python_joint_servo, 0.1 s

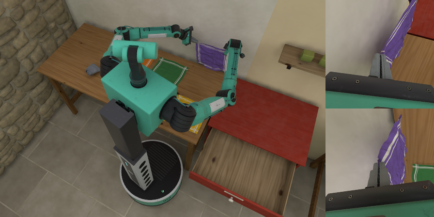R joints 60 11 -40 59 46 -72 110, 845 -87 1114, 45 33 -83, -87 -5 -49, 2. L joints 70 39 -80 82 68 -34 -20, 794 154 1111, 61 -47 -63, -78 -51 -37, 2. Torso joints 831. Base. Camera -387 -556 2385, 38 36 -85, 64 -77 -4
right.servo_j([1.048, 0.190, -0.703, 1.036, 0.796, -1.252, 1.914])
right.gripper.move(0.002)
left.servo_j([1.222, 0.677, -1.398, 1.430, 1.188, -0.602, -0.347])
left.gripper.move(0.002)
torso.move(0.831)
base.move(0.000, 0.000, 0.000)

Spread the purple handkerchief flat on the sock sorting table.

right.servo_j([1.058, 0.167, -0.701, 0.978, 0.778, -1.193, 1.891])
right.gripper.move(0.005)
left.servo_j([1.222, 0.651, -1.398, 1.384, 1.140, -0.597, -0.328])
left.gripper.move(0.000)
